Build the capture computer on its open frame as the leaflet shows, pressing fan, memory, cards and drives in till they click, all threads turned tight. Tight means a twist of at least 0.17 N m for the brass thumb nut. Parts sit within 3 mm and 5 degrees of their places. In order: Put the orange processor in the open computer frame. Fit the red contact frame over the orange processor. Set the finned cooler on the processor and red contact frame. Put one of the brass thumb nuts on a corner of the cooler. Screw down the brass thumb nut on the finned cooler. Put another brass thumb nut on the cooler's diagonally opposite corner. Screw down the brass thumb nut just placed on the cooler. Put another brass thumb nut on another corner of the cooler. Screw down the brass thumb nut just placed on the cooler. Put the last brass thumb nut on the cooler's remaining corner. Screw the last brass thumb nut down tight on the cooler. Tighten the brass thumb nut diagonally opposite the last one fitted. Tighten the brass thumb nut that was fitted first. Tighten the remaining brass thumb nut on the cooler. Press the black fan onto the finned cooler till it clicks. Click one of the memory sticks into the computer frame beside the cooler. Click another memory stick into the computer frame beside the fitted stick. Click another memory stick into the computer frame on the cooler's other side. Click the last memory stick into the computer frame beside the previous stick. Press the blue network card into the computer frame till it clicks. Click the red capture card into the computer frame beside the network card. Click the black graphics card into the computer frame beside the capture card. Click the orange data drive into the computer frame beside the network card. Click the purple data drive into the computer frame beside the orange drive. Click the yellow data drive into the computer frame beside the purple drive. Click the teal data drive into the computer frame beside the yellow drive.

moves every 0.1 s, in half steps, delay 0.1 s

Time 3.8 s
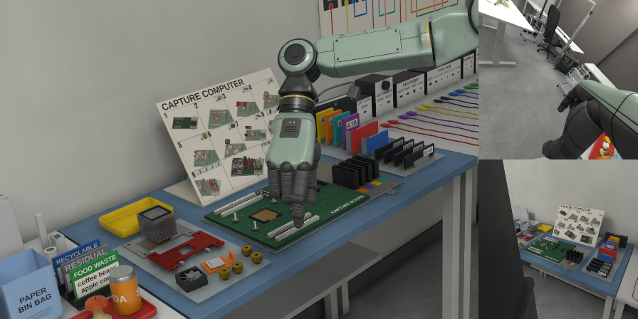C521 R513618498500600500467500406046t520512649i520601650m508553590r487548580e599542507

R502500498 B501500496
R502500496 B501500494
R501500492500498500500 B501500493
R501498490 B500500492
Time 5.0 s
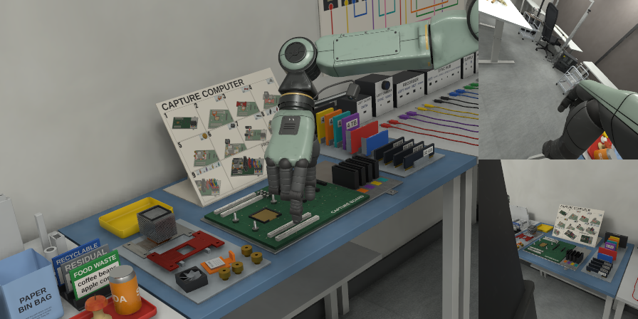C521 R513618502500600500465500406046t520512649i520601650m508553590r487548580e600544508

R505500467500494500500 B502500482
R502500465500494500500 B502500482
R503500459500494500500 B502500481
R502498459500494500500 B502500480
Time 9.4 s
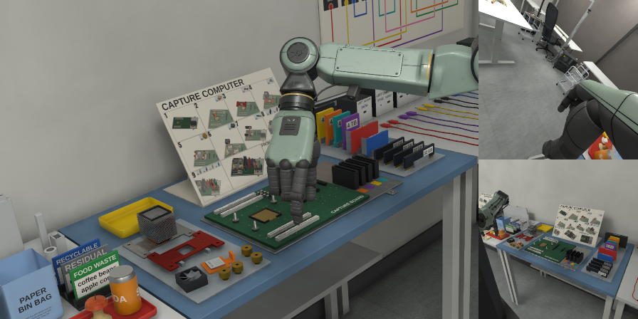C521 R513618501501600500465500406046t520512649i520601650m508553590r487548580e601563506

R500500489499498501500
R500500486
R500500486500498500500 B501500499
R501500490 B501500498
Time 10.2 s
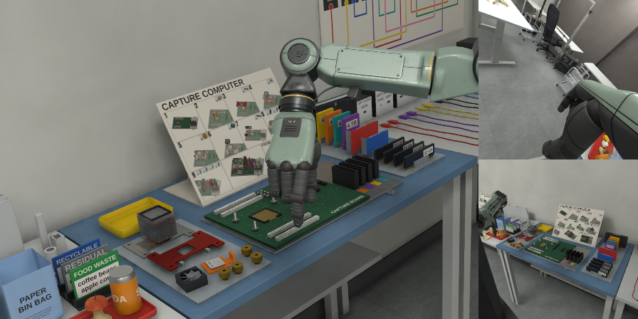C521 R513618499500600500466500406046t520512649i520601650m508553590r487548580e601563504

R503500492 B502500494
R504500490500498500500 B502500494
R504498490 B503500493
R504498487500498500500 B503500492
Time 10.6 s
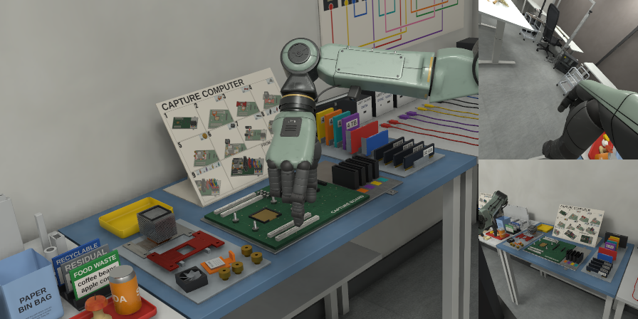C521 R513618500500600500466500406046t520512649i520601650m508553590r487548580e601564504

R504500487500496500500 B503500492
R505502486 B503500492
R507500484499498499500 B504500491
R506500484499496499500 B504500489
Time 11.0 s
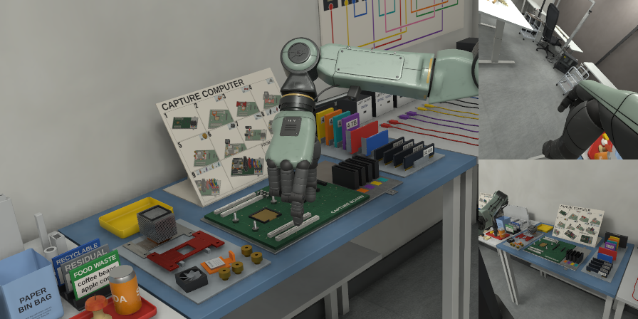C521 R513618500500600500465500406046t520512649i520601650m508553590r487548580e601565504

R506500484500496500500 B504500489
R509500481500496500500 B504500489
R510500479500496500500 B505500488
R508500478500496500500 B505500487
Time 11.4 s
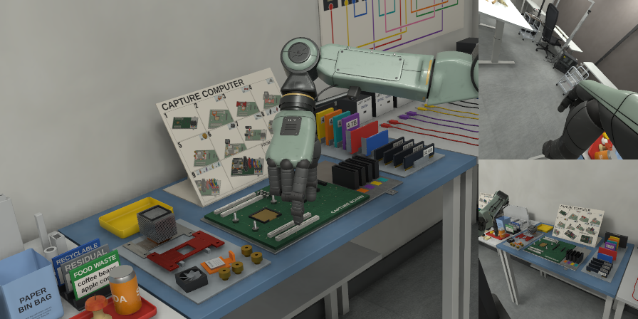C521 R513618501500600500465500406046t520512649i520601650m508553590r487548580e600566504

R507500477500496500500 B505500487
R506500477500494500500 B505500486
R509500476500494500500 B506500485
R511500473500494500500 B506500485
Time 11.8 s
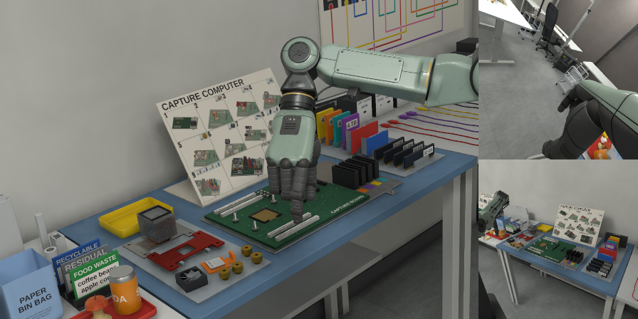C521 R513618502500600500465500406046t520512649i520601650m508553590r487548580e600568504

R510500470498494499500 B506500485
R509500472498494499500 B506500484
R511500471500494500500 B507500483
R511500468500494500500 B507500483
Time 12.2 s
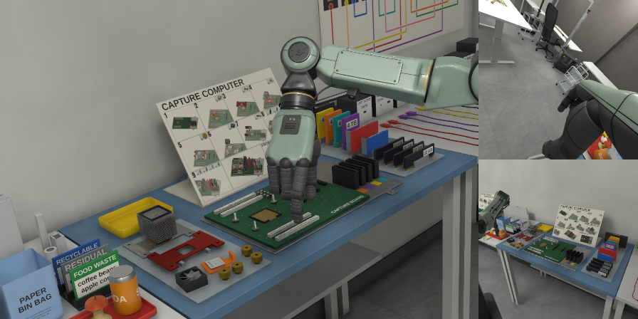C521 R513618502500600500465500406046t520512649i520601650m508553590r487548580e600569504

R510500468500494500500 B507500482
R510500468500494500500 B507500482
R512500467500494500500 B507500482
R513500465498492499500 B507500481
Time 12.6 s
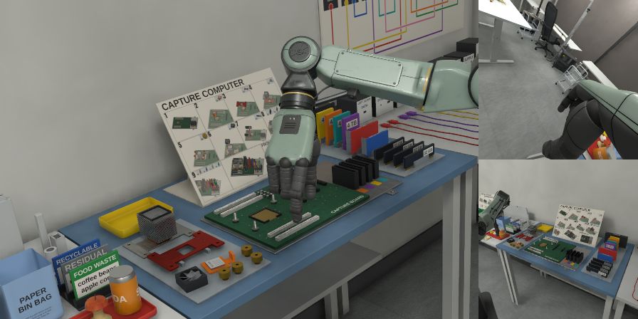C521 R513618503500600500464500407046t520512649i520601650m508553590r487548580e599571504

R512500465498492499500 B508500480
R512500465500492500500 B508500480
R512500463500492500500 B508500479
R513500459500492500500 B508500479
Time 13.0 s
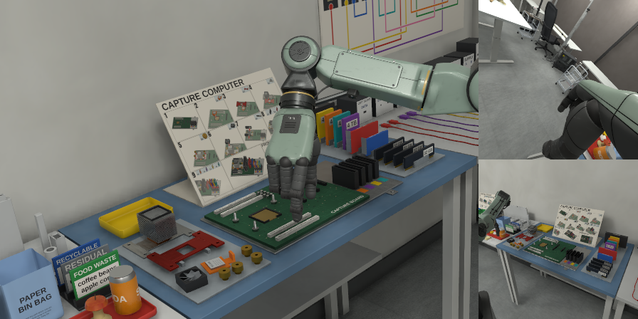C521 R513618503500600500464500407046t520512649i520601650m508553590r487548580e599573503

R513500459500492500500 B508500479
R514500460498492499500 B508500479
R513500460498492499500 B509500478
R513500459500492500500 B509500477
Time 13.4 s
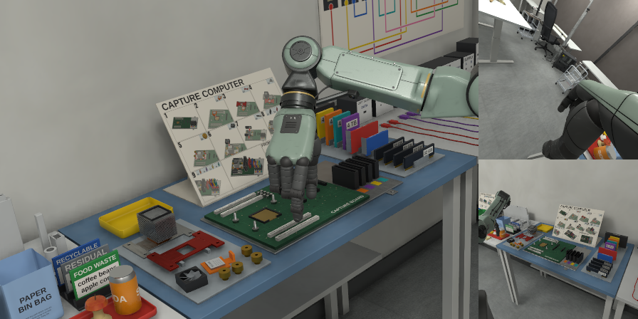C521 R514618504500600500463500407046t520512649i520601650m508553590r487548580e599575503

R512500459500492500500 B509500477
R514500458498492499500 B509500477
R514500456500492500500 B509500477
R513500456500490500500 B509500477
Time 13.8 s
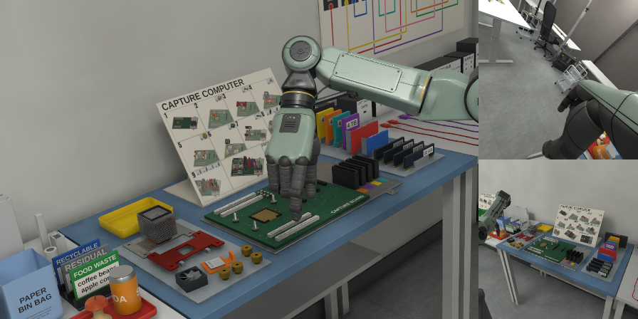C521 R513618504500600500463500407046t520512649i520601650m508553590r487548580e598577503

R515500454498490499500 B509500476
R514500454498490499500 B509500476
R514500456500492500500 B509500476
R514500454500492500500 B510500476
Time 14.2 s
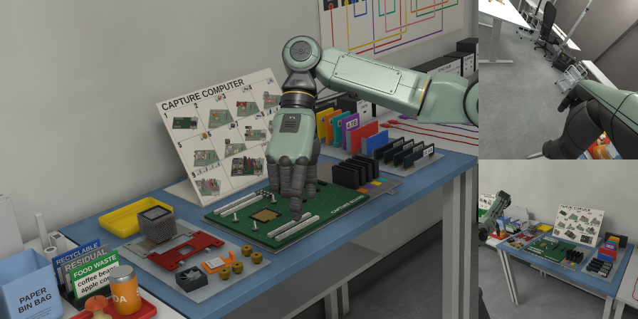C521 R513618504500600500463500407046t520512649i520601650m508553590r487548580e598578503

R515500454500490500500 B510500475
R515500452498490499500 B510500475
R513500454498490500500 B509500475
R515500454500490500500 B509500475
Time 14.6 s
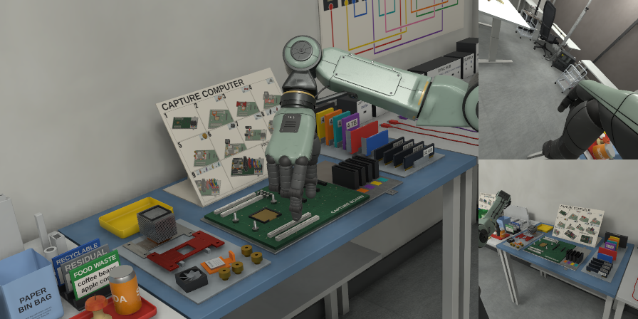C521 R513618504500600500462500407046t520512649i520601650m508553590r487548580e597580503

R516500452500490500500 B510500475
R515500450498490500500 B510500475
R512500451498490500500 B510500475
R513502453500490500500 B510500475
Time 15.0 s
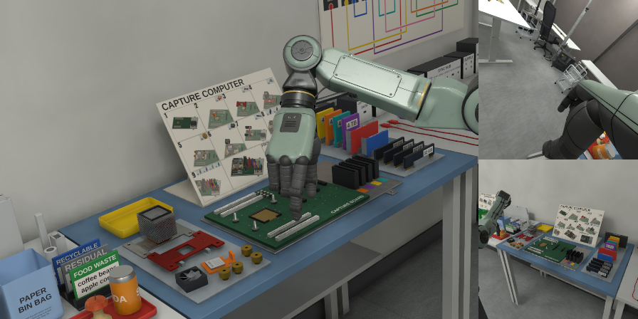C521 R513617504500600500462500407046t520512649i520601650m508553590r487548580e597582503

R514500451500490500500 B510500475
R515500451498490500500 B510500474
R516500451498490500500 B510500474
R515500453500490500500 B510500475
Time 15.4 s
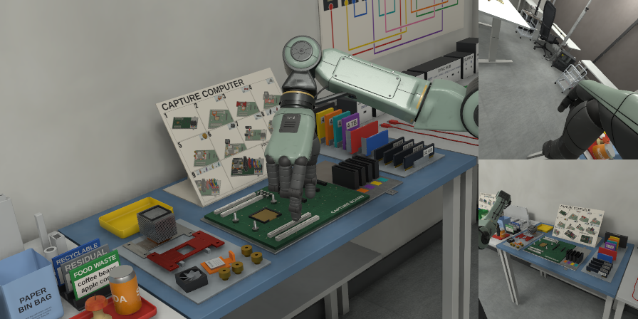C521 R513618504500600500462500407046t520512649i520601650m508553590r487548580e597583504

R512500453500490500500 B509500475
R513500450498490500500 B510500475
R514500450498492500500 B510500475
R514500452500490500500 B510500475
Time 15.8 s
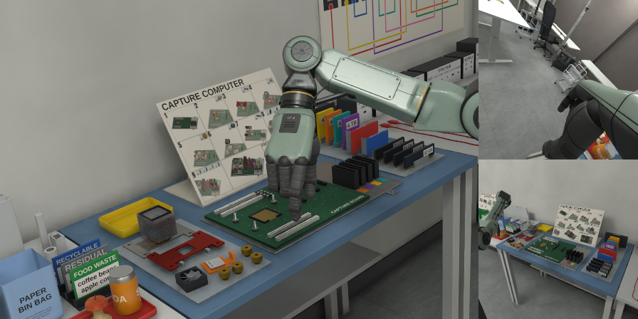C521 R513618504500600500462500407046t520512649i520601650m508553590r487548580e597584504

R515500454500490500500 B509499475
R514500453498490500500 B509499476
R515500451498490500500 B510500477
R514500451500490498500 B510500477
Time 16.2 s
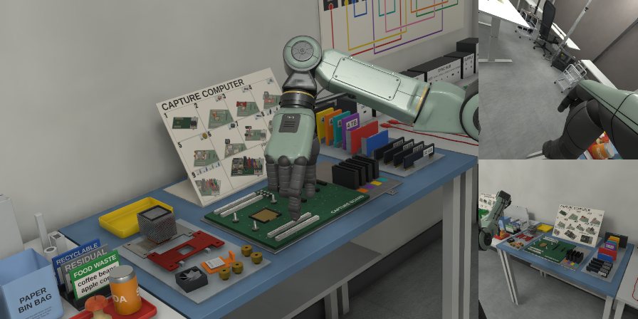C521 R513618504500600500462500407046t520512649i520601650m508553590r487548580e597585506

R513500452500490498500 B509500476
R513500456498492500500 B509499476
R514500456498492500500 B509499476
R515500455500490500500 B509500477
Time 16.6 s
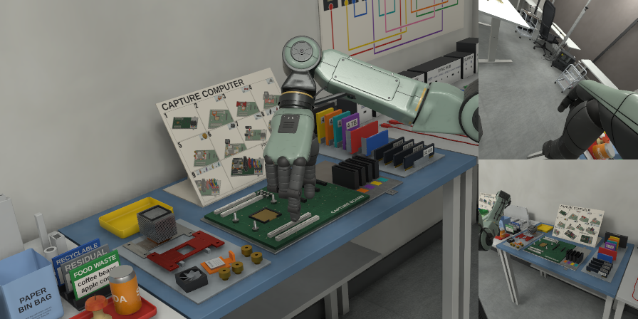C521 R513618504500600500462500408046t520512649i520601650m508553590r487548580e597585507

R512500455500490500500 B509500478
R511500455498492500500 B509500478
R513500456498492500500 B509500478
R513500458500490500500 B509500478
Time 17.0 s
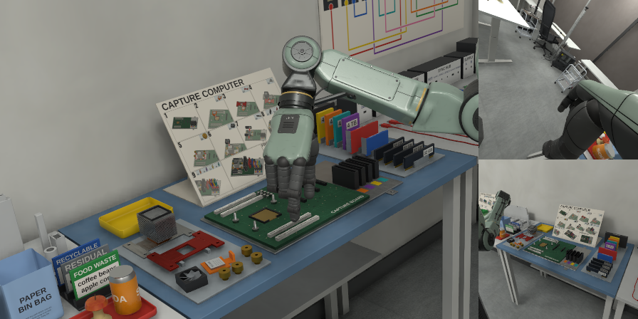C521 R512618504500600500462500408046t520512649i520601650m508553590r487548580e597586509

R512500458500490500500 B508500478
R511500458498492501500 B508500479
R513500459498492501500 B508500479
R512500459500492500500 B508500480
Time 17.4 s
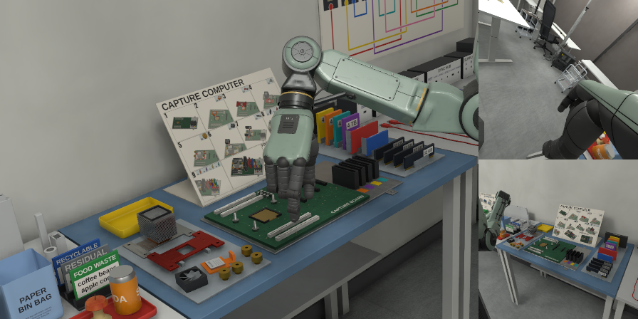C521 R512618504500600500462500407046t520512649i520601650m508553590r487548580e598586510

R510500461500492500500 B508500480
R510498461498492501500 B508500480
R512500462497492499500 B507500481
R512500463497492499500 B507500482
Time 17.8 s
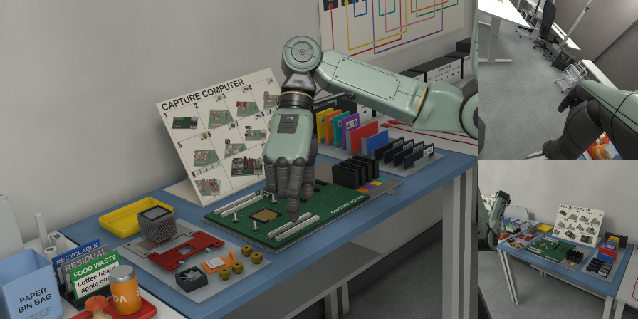C521 R512618503500600500462500407046t520512649i520601650m508553590r487548580e598586512

R511500463500492500500 B507500482
R509500464500492500500 B507500482
R507500466498494501500 B507500483
R510500467498494501500 B507500483
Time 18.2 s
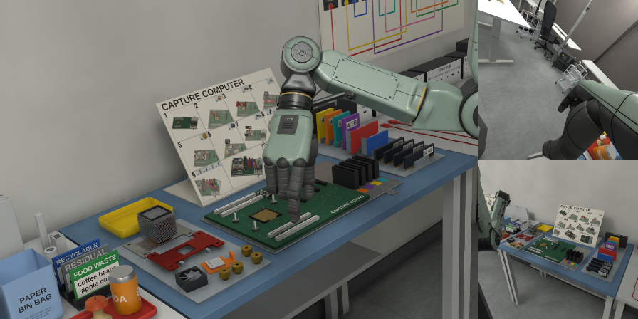C521 R512618503500600500463500407046t520512649i520601650m508553590r487548580e598587515

R509500467500494500500 B506500484
R510500469500494500500 B506500485
R509500469500492500500 B506500485
R510500470 B506500485
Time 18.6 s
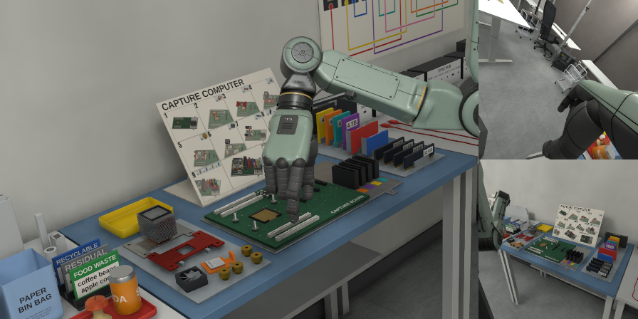C521 R512618503500600501463501407046t520512649i520601650m508553590r487548580e599587517

R509498473498494501500 B505500486
R507498474498494501500 B505500487
R506500474499494498500 B505500488
R507500476499494498500 B505500488
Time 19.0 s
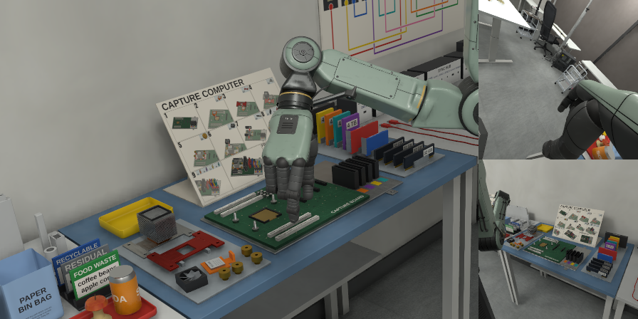C521 R512617503500600500463500407046t520512649i520601650m508553590r487548580e599587519

R507500475500496500500 B504500489
R508500477498496501500 B504500489
R508500479498496501500 B504500490
R506500480500496500500 B504500491
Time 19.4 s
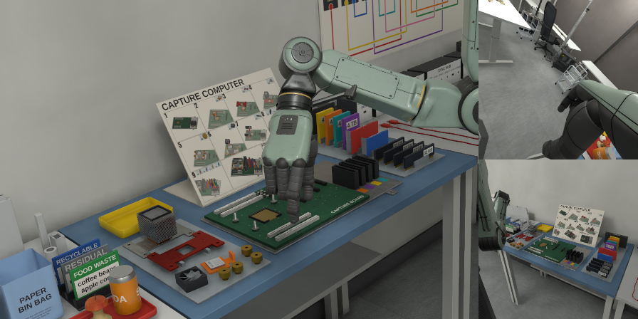C521 R512618502500600500463500407046t520512649i520601650m508553590r487548580e599587520

R505500481500496500500 B503500491
R504500483500496500500 B503500492
R505500485500496500500 B503500493
R505500485500496500500 B503500493
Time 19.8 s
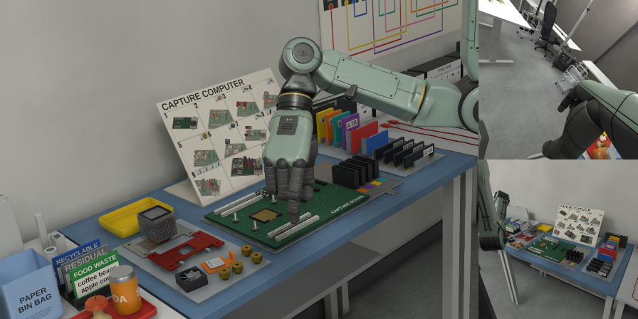C521 R512618502500600500464500407046t520512649i520601650m508553590r487548580e599587522

R503500486 B503500493
R502500489498498501500 B502500495
R502500489498496501500 B502500496
R502498489 B502500496
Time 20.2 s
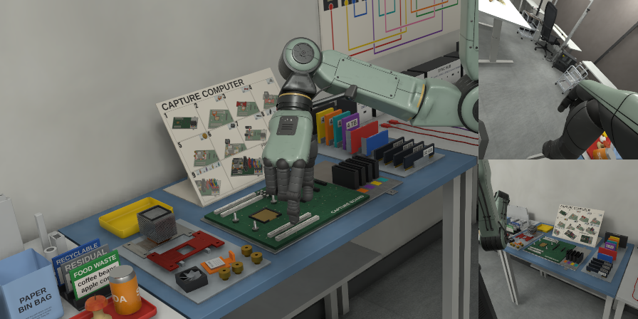C521 R512618502500600500464500407046t520512649i520601650m508553590r487548580e599587523

R503498491 B501500496
R501500494
R501500494500498500500 B501500498
R501500494
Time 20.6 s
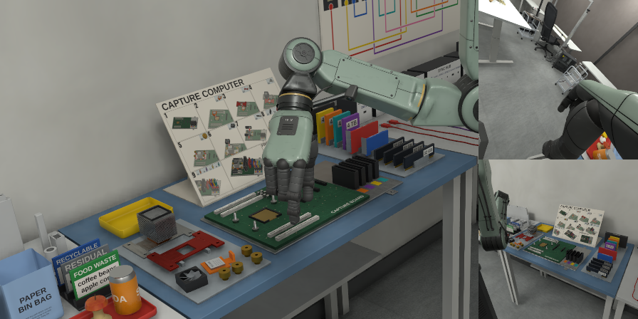C521 R512618501500600500464500407046t520512649i520601650m508553590r487548580e600587523

R499500496
R499500496
hold
hold
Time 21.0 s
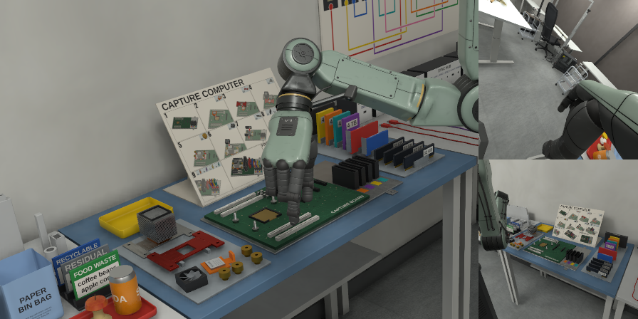C521 R512618500500600500465500406046t520512649i520601650m508553590r487548580e599587524

hold
hold
hold
R500508500e500508500
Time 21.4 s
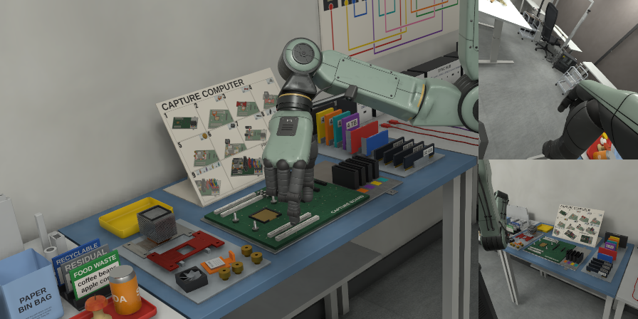C521 R512618500500600500465500406046t520512649i520601650m508553590r487548580e599587524

R500524500e500524500
R500538500e500538500
R500540500e500542500
R500534500e500538500
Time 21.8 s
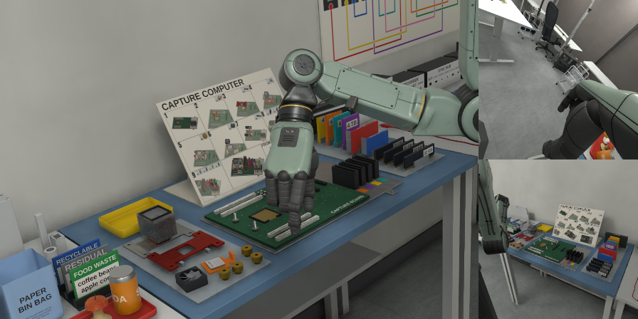C521 R512624500500600500465500406046t520512649i520601650m508553590r487548580e599591524

R500520500e500524500
hold
hold
hold
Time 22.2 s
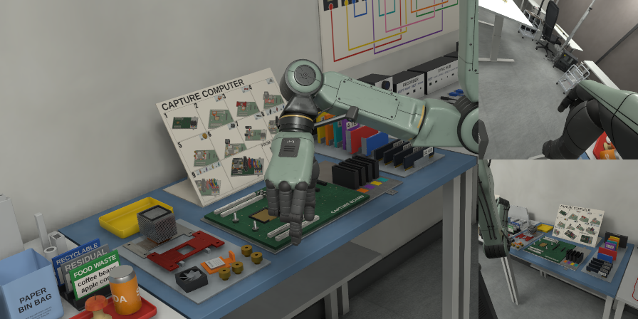C521 R512627500499600500465500406046t520512649i520601650m508553590r487548580e599597524

R500502500
hold
E507500
E527499
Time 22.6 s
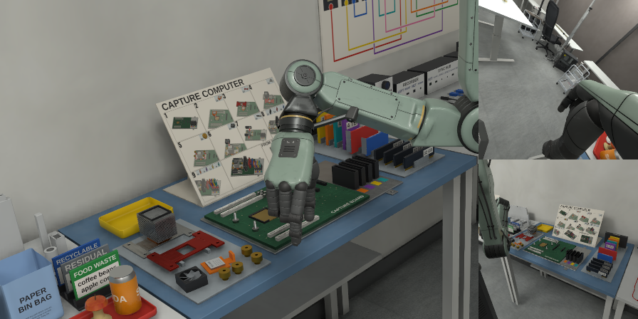C521 R512628500500600500465500406046t520512649i520601650m508553590r487548580e599597524

E556497
E589495
E617494
E639493
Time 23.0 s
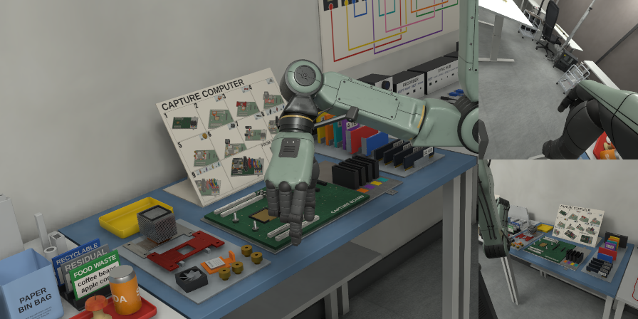C521 R512628500500600500465500406046t520512649i520601650m508553590r487548580e599597524

E650493
E650492
E639493
E618494
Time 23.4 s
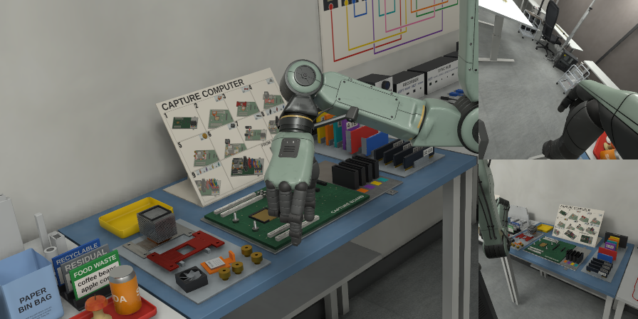C521 R512628500500600500465500406046t520512649i520601650m508553590r487548580e599597524

E588496
E553497
hold
hold
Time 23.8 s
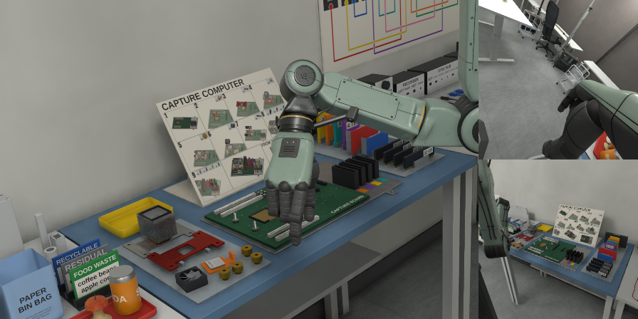C521 R512628500500600500465500406046t520512649i520601650m508553590r487548580e599597524

hold
hold
hold
hold
R486510517500492500500t500503500i500499500
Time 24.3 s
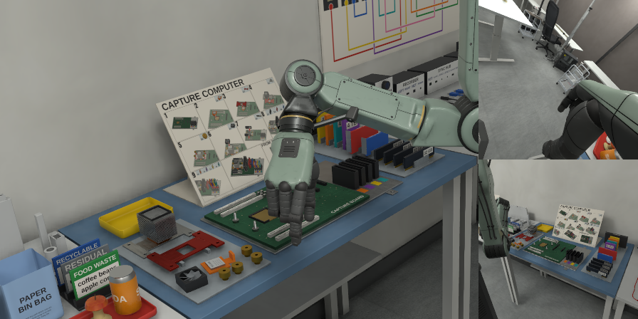C521 R512628500500600500465500406046t520512649i520601650m508553590r487548580e599597524

R471520535500482500500t500506500i500495500
R455530554500472500500t500509500i500492500
R445538566501466498500t500510500i500490500
R440542572501464498500t500511500i500489500
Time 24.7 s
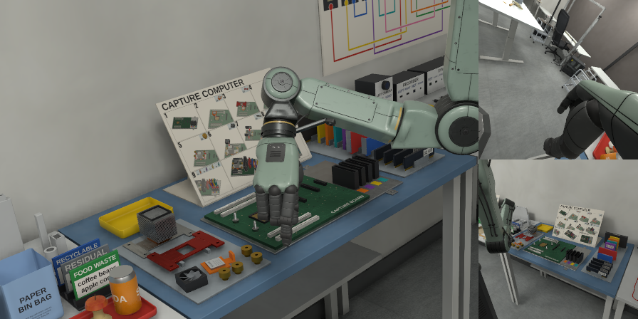C521 R504633509499600500481500402036t520519649i520594650m508553590r487548580e590596525

R440540572503462500500t500510500i500489500
R444538568502464501500t500499500i500499500
R446536565502466501500t501511497i502487497m500500498r500500498
R450532560503470500500t500501500i500497500m500500501r500500499
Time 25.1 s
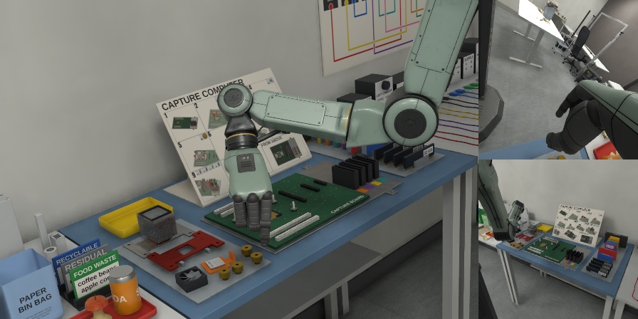C521 R492642525500600500508500400023t520527649i520585650m508553589r487548580e569592531

R454530555503472500500t499503500i499497500m500500501r500500501
R456530550503472500500t499501500i499499500m500500501r500500501
R462526546502476501500t502523494i504478493m500500497r500500498
R466522542502478501500t500501500i500500501m500500499r500500499
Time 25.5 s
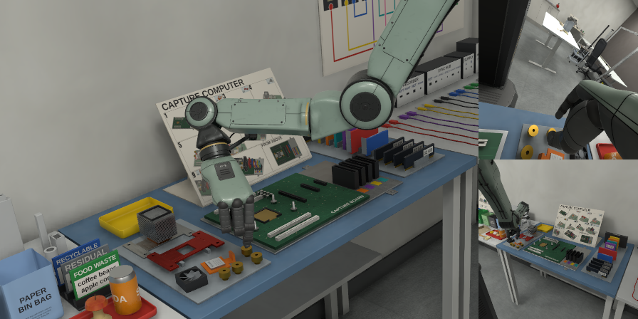C521 R481649537500600500530500405014t519533648i521578649m508552590r487548580e550584538

R468522539502480501500t501507499i501495499m500500499r500500499
R474526531502484501500t499489503i498512503m500500502r500500502
R483532520502490501500
R492522509r500500501
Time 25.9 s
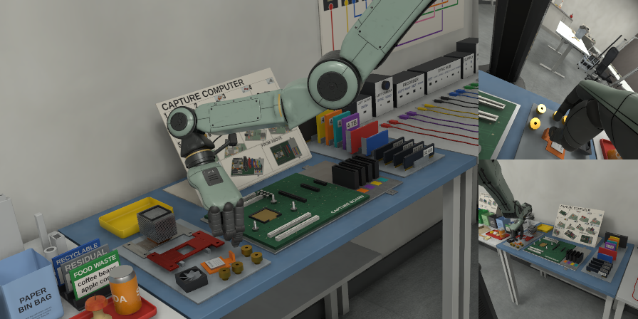C521 R475655545500600500543500410008t520537648i521575649m508552589r487548579e537574544

R497508503500498500500i499503501
hold
Rt500499500
hold
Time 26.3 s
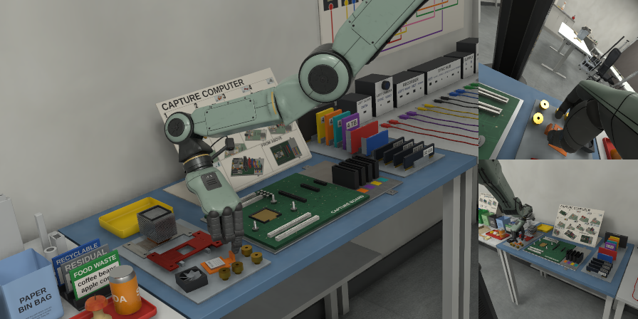C521 R474657545500600500544500410015t519533649i520580650m508552590r487548580e533571545

R502512501
R502528501
R502534501
R499528502
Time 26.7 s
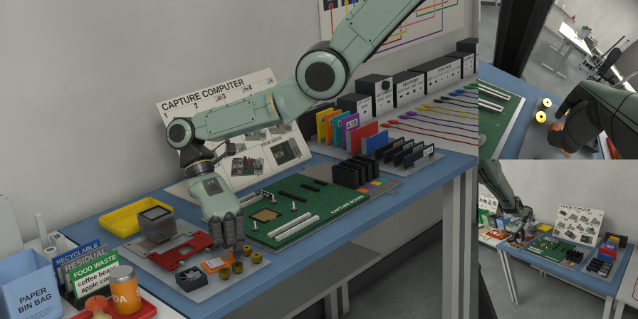C521 R475661545500600500544500410015t519532649i520581650m508552590r487548580e531569546

R500516500
R500504500
hold
Rt500501500i500498500
